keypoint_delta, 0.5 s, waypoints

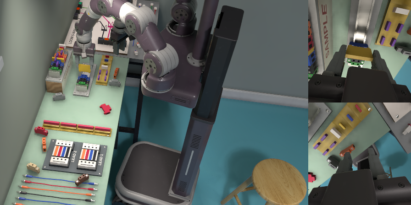R -40 1255 1554, 0 100 0, 59 0 81, 37. L -198 1272 1438, 0 100 0, 100 0 -8, 56. Base. Camera 1378, 8 72 69, 99 -11 0

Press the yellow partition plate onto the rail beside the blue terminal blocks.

R500500500 L500535498490500500510500499 B500500500
